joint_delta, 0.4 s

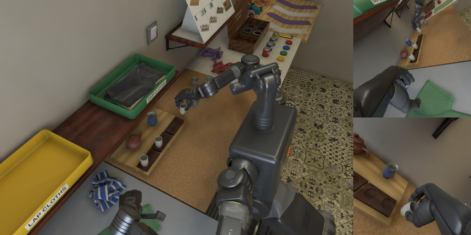R joints 90 58 -83 133 41 -82 76, 483 -196 90, 15 -4 -99, 99 0 15, 27, tips 15 28 124, 21 67 125, 4 71 125, -13 64 121, -28 67 109. L joints 70 108 -63 117 132 -56 -57, 349 393 125, 6 -8 -99, -56 82 -10, 46, tips 15 -16 124, 21 -77 125, 4 -78 125, -13 -78 122, -28 -80 109. Torso joints 175. Base. Camera 13 690 1047, 35 -60 -72, -87 -49 0

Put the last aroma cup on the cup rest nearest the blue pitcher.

R502392491484486451536485t501512497i499494498m501495499r500500500l500500500 L499499499499500501499501t500500500i500500500m500500500r500500500l500500500 B500500500
